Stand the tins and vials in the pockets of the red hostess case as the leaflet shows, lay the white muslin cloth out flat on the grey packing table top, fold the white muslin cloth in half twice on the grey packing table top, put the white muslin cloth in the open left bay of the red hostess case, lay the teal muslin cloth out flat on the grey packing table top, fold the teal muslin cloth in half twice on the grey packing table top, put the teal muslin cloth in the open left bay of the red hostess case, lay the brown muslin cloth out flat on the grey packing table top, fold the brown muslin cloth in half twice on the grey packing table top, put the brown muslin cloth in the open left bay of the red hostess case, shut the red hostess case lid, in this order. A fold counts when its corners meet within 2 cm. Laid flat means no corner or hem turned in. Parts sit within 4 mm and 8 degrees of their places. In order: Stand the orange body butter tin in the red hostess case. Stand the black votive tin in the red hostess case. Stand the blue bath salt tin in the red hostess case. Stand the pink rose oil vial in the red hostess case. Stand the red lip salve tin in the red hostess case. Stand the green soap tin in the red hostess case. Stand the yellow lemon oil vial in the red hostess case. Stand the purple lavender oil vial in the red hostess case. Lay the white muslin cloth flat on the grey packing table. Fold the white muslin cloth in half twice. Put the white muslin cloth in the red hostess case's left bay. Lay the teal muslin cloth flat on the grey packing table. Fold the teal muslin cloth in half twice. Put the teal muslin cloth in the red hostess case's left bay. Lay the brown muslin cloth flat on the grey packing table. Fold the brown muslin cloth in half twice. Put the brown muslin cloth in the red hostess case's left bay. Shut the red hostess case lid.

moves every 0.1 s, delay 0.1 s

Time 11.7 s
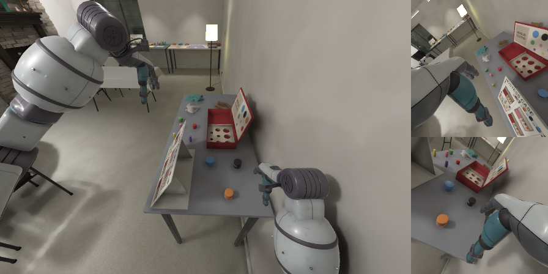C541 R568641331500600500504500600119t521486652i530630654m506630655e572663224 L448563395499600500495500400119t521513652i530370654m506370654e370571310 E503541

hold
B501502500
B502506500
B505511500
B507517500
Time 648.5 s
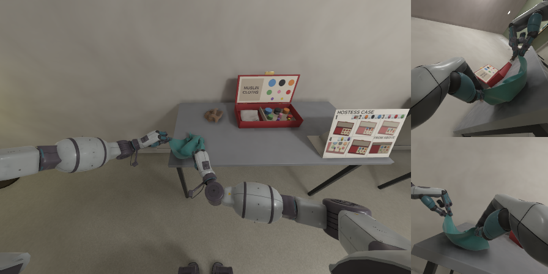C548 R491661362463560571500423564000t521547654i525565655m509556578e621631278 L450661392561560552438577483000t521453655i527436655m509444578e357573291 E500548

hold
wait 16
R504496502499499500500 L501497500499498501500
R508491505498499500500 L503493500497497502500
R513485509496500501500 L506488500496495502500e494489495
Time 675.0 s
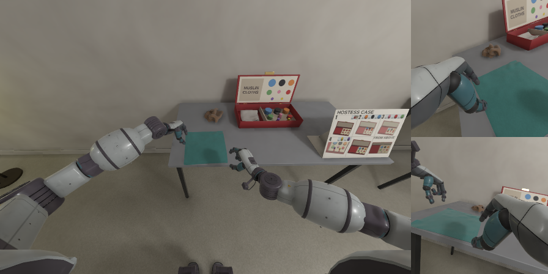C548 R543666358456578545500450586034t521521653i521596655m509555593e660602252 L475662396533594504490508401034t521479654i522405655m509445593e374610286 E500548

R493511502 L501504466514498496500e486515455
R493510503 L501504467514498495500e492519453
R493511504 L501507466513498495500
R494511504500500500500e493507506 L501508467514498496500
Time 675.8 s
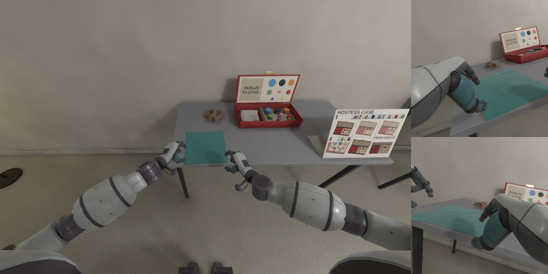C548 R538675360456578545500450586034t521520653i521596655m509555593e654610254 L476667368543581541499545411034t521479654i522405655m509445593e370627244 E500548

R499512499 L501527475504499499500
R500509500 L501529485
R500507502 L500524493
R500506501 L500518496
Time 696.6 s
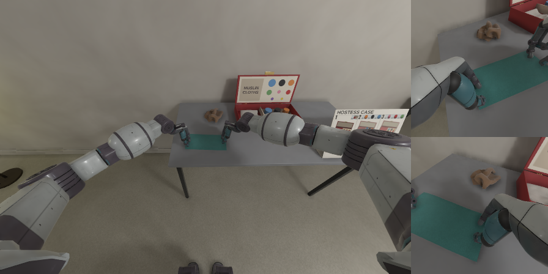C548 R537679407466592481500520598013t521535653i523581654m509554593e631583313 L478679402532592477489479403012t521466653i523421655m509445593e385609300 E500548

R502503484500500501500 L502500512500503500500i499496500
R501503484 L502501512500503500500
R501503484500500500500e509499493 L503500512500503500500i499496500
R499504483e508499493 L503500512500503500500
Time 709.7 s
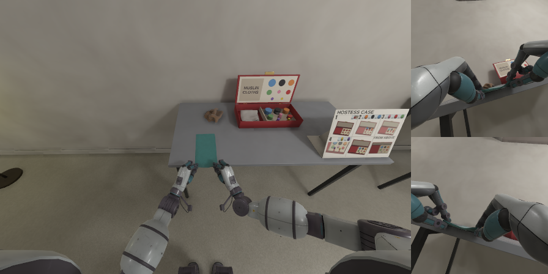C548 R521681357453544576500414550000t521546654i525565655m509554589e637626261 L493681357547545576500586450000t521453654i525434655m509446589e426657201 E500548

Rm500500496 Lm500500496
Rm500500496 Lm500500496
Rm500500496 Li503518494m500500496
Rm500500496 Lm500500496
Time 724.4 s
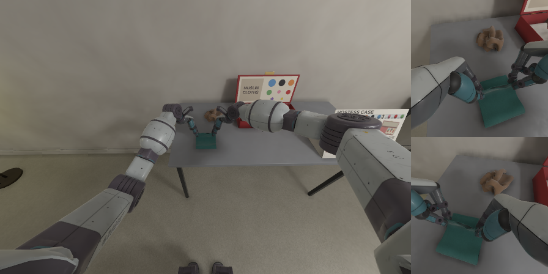C548 R521672416455583467500537593000t521546654i525565655m509556579e615578326 L492672416546583467501463407000t521453654i525435655m509444578e430633302 E500548

hold
hold
hold
hold
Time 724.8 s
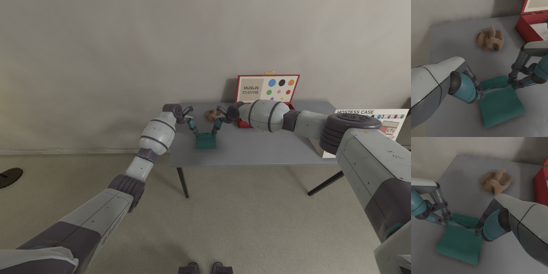C548 R521672416455583467500537593000t521546654i525565655m509556579e615578326 L492672416546583467501463407000t521453654i525435655m509444578e430633302 E500548

hold
hold
hold
hold
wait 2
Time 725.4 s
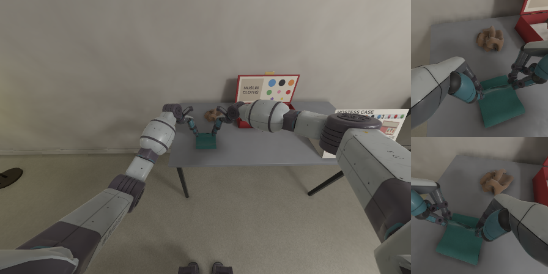C548 R521672416455583467500537593000t521546654i525565655m509556579e615578326 L492672416546583467501463407000t521453654i525435655m509444578e430633302 E500548

hold
hold
hold
hold
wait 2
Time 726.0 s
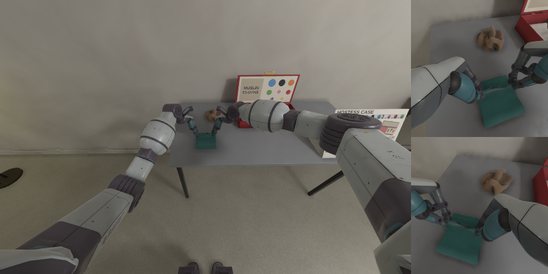C548 R521672416455583467500537593000t521546654i525565655m509556579e615578326 L492672416546583467501463407000t521453654i525435655m509444578e430633302 E500548

hold
hold
hold
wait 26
R500501501499500500500 L500501501499500500500
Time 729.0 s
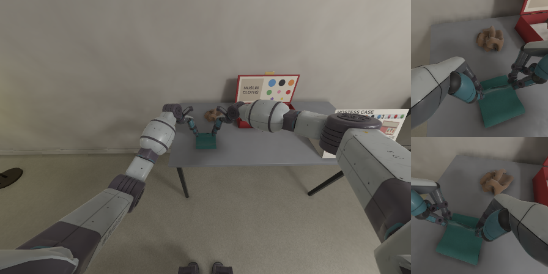C548 R521672416455583467500537593000t521546654i525565655m509556579e615578326 L492672416546583467501463407000t521453654i525435655m509444578e430633302 E500548

R500502502498500500500 L500502502498501500500
R500504504496500500500 L500504503497501500500
R501506504496500500500 L500505504496500500500
R500506505495500500500 L500506505495499500500
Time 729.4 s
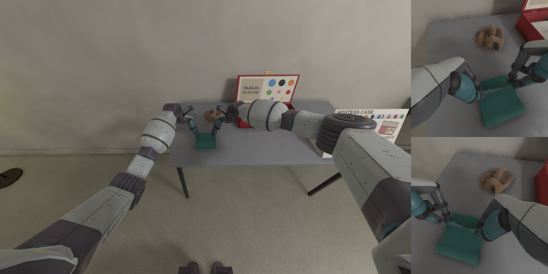C548 R521673417455581464500541591000t521546654i525565655m509556579e613579326 L492673417545581464500460409000t521453654i525435655m509444578e431632304 E500548

R500506505494500499500 L500507505494500500500
R500506505494500499500 L500506505494500500500
R500507505494500500500 L500506506494500500500
R500507505494500500500 L500507505494500500500
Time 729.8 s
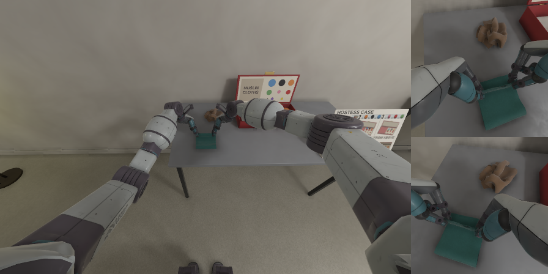C548 R521676419455578457500548588000t521546654i525565655m509556579e607581329 L492676419546578457500452412000t521453654i525435655m509444578e434628308 E500548

R500506505494500500500 L500506505494500500500
R500505504495500500500 L500505504495500500500
R500504503496500499500 L501504503496500500500
R500503502 L501503502
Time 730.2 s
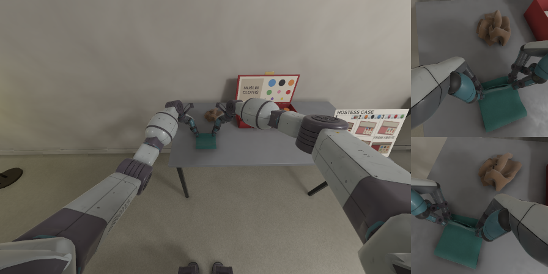C548 R521678420454574451500555583000t521546654i525565655m509556579e600584330 L492678420546574451500444417000t521453654i525435655m509444578e438623314 E500548

R500502502498500500500 L500501502499500501500
R499501501499500500500 L499501501499500501500
hold
hold
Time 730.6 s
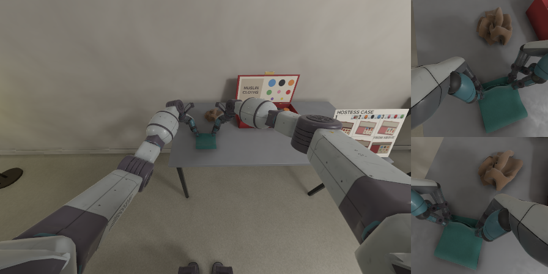C548 R521679421455573449500557582000t521546654i525565655m509556579e597584332 L492679421546573449500443418000t521453654i525435655m509444578e439621316 E500548

R501500500
hold
R500500502 L500501502
R499501503 L500501503
R499501503 L500500503
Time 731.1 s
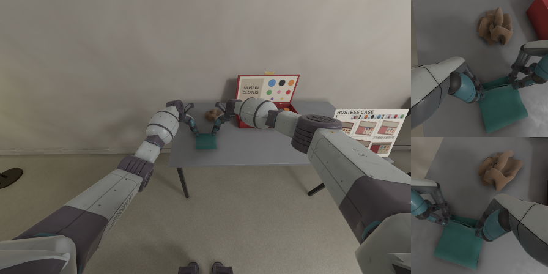C548 R521679421455573449500557582000t521546654i525565655m509556579e597584332 L492679421545573449500443418000t521453654i525435655m509444578e439621316 E500548

hold
hold
L500500500
L500500500i503515494m500500501
R499498498t501508497i501493497m500500503 L501497499t501490497i501508497m500501504
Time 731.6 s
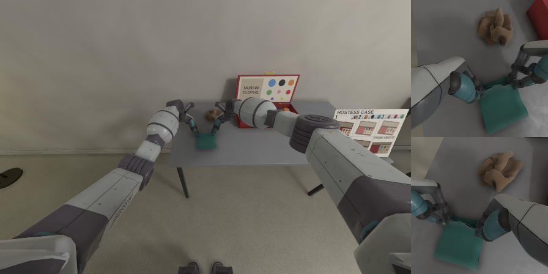C548 R521679422455573449500557582000t521546654i525565655m509556579e596585332 L492679422545573449500443418000t521453654i525435655m509444578e440620317 E500548

R498496497t501497499i499506500m500498508 L502493497t501503499i499494500m500501507
R499495498t501489500i499513500m500499509 L502493498t500511499i497484501m500502510
R499496500t501487500i498518500m500500508 L501496500t501511499i498481501m500500508
R500497501i498512499m500501507 L500498501m500500507
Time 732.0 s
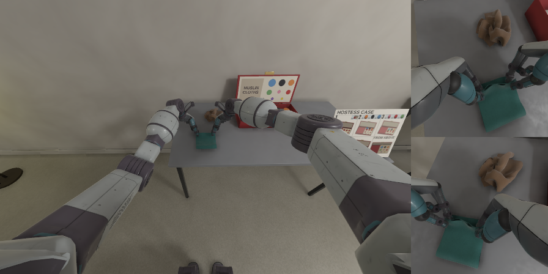C548 R520678421455573449500557582000t521546653i525568655m509554584e597584332 L492677421545573449500443418000t520456654i525435655m509445584e439621316 E500548

R501498502t500496500i499504500m500500503 L499498502i499494499m500500503
R502498503m500500502 L499497504t500501500m500500502
R501497504 L499496505i500501499m500500501
R501496506t500501500e496495504 L499496505
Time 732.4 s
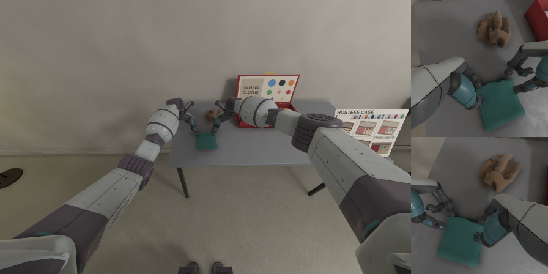C548 R520676422455573449500557582014t521534653i523582655m509554592e597583332 L492676422546573449500443418013t521466653i523418655m509445592e439620317 E500548

R502496507 L498496506
R503495507 L497496507
R503493508 L496493508
R503489507 L496489507
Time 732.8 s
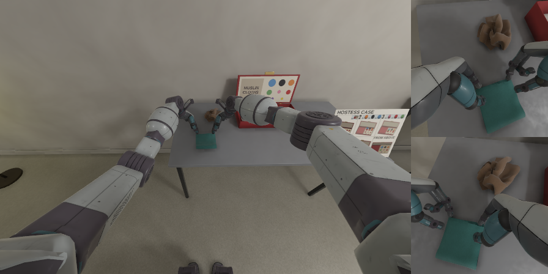C548 R521675424455573449500557582013t522535653i523581655m509554592e595582333 L492674424546573449500442418013t521466653i523419655m509445592e440617319 E500548

R503487505 L496487505
R503482502 L496483502
R503479499 L497478499
R504477496 L497476496
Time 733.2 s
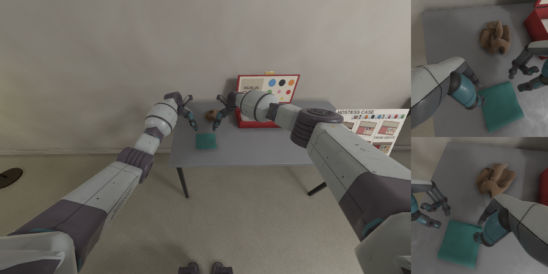C548 R523669426455573449500557582013t522535653i523581655m509554592e596579334 L490668427546573449500443418013t521466653i523419655m509445592e439615321 E500548

R503479494 L498478494
R501486496 L499487496
R501496498
hold
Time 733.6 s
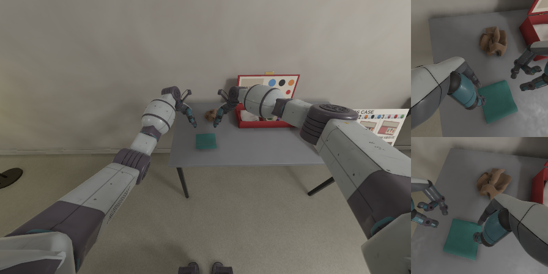C548 R524660425455574449500557582013t522535653i523581655m509554592e602575333 L489660425545573450501443418013t521466653i523419655m509445593e437615320 E500548

L500500501
hold
hold
R499499499 L500499499
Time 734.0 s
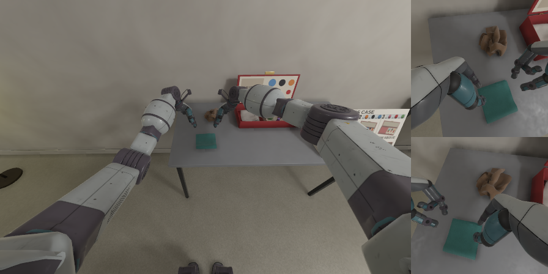C548 R524660425455573449500557582013t522535653i523581655m509554592e602575333 L489660425546573449500443418013t521466653i523419655m509445593e437615320 E500548

R499499500
hold
hold
hold
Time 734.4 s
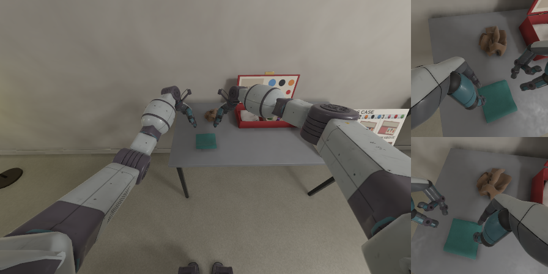C548 R524660425455573449500557582013t522535653i523581655m509554592e602575333 L489660425545573449500443418013t521466653i523419655m509445593e437615320 E500548

hold
R502499497501500500500t500497500i500503500e507495499 L501499499501503500500t500503500i499496500
R504498494503500500500t500495500i500505500e515494496 L501499498503505501500t500507500i499492500
R507497490505500500500e524494491 L502499497504508502500t500510500i499490500
